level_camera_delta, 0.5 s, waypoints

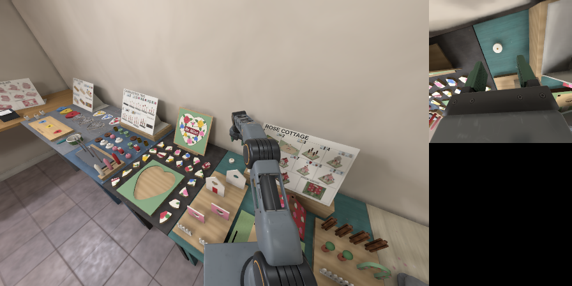R 150 583 687, 11 98 18, 84 1 -54, 58. Base. Camera 766, 0 66 75, 100 0 0

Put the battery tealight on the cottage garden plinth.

R474658500500495500500 B500500500
